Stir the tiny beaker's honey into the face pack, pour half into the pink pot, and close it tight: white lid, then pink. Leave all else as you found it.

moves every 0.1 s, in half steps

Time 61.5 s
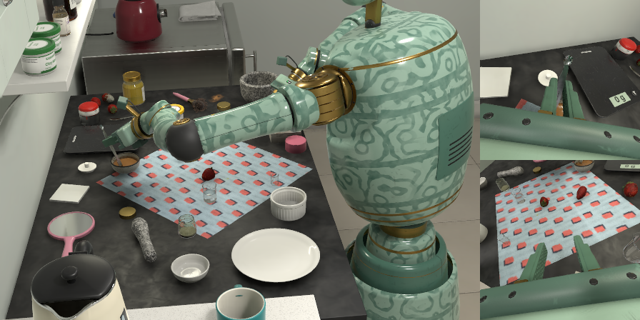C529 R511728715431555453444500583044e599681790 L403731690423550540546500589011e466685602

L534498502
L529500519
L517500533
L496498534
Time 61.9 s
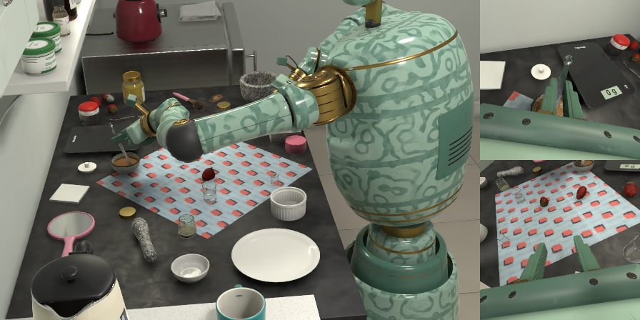C529 R511728715431555453444500583044e599681790 L408731695423550540546500589011e465686603

L481498530
L470498514
L466498496
L474498478
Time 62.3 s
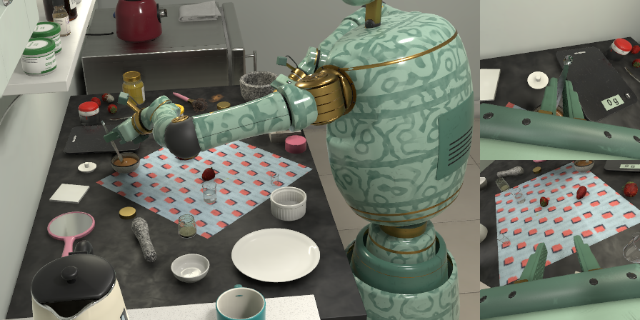C529 R511728715431555453444500583044e599681790 L402731697423550540546500589011e464686607

L485498466
L504498464
L521500470
L532500485
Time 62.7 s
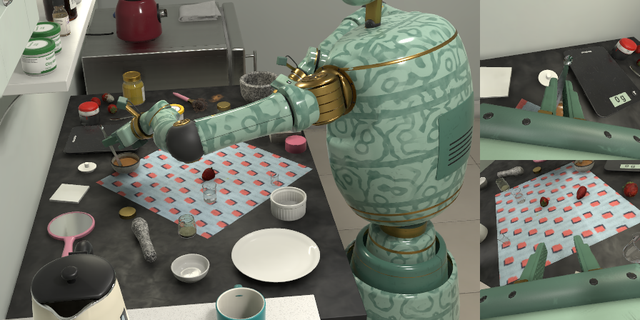C529 R511728715431555453444500583044e599681790 L403731690423550540546500589011e466686601

L536498502
L528498521
L517500533
L496500534
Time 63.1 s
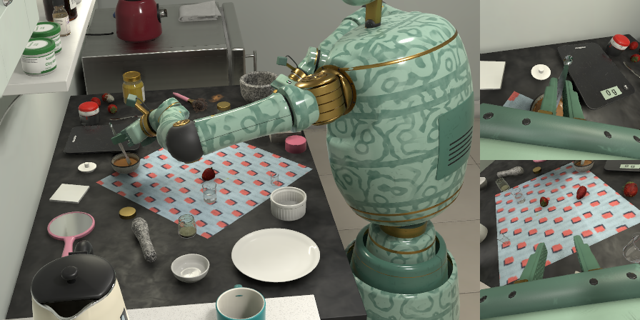C529 R511728715431555453444500583044e599681790 L408731695423550540546500589011e466687603

L481498529
L470498514
L466498498
L474496480
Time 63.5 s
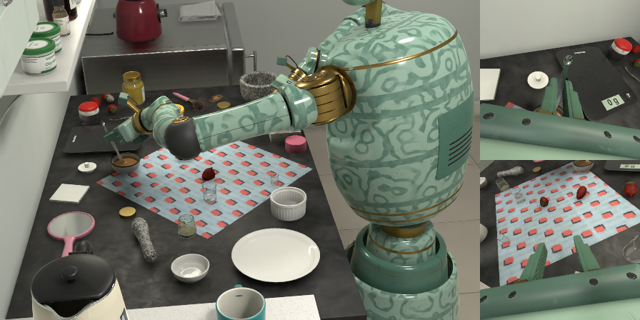C529 R511728715431555453444500583044e599681790 L402731697423550540546500589011e465687607

L487496466e503486476
L504498464
L519500470
L532500485
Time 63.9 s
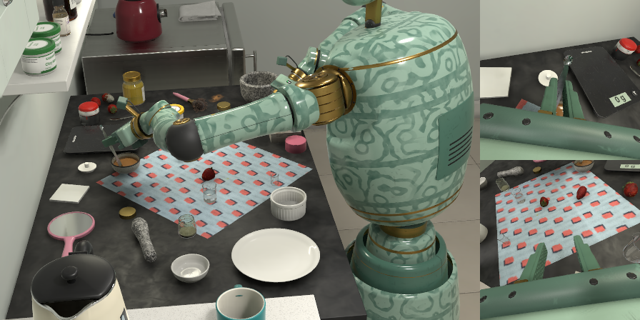C529 R511728715431555453444500583044e599681790 L403731690423550540546500589011e466685602

L536498502
L528500521
L517500533
L496498534
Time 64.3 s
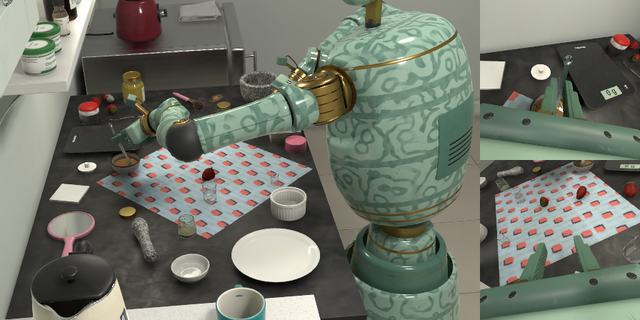C529 R511728715431555453444500583044e599681790 L408731695423550540546500589011e465686603

L481498529
L470498514
L466498496
L474498480
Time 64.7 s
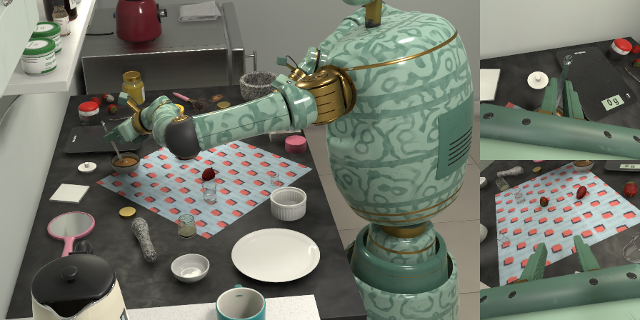C529 R511728715431555453444500583044e599681790 L402731697423550540546500589011e464686607

L485498468
L493498476
hold
hold
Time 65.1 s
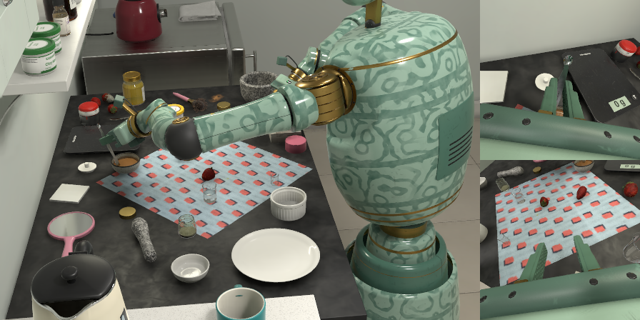C529 R511728715431555453444500583044e599681790 L400731693423550540546500589011e465686604

hold
L506478499
L512458503
L515440506
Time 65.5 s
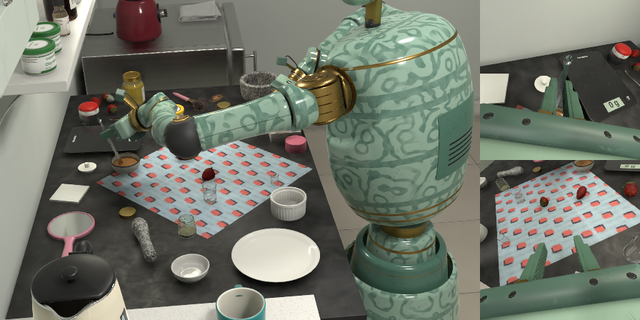C529 R511728715431555453444500583044e599681790 L402725693423550540546500589011e465684603

L513434505
L509430504
L508434502
L504440501
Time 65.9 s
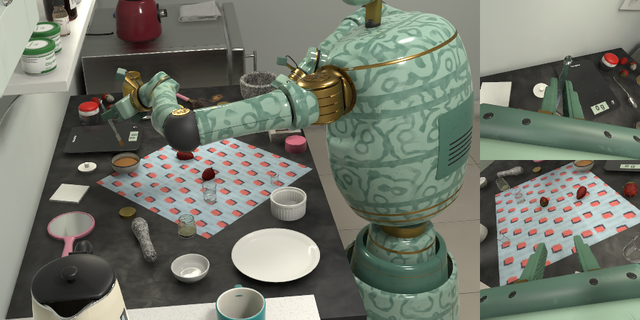C529 R511728715431555453444500583044e599681790 L404711694423550540546500589011e465679602

L502448500
L500454500
L500462498e500480500
L502476500
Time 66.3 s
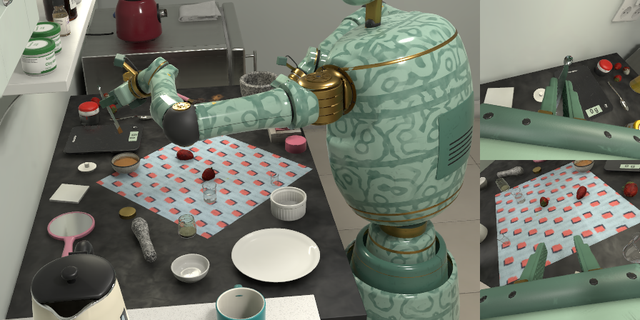C529 R511728715431555453444500583044e599681790 L404702694423550540546500589011e465676602

L502490500
hold
hold
L500498498
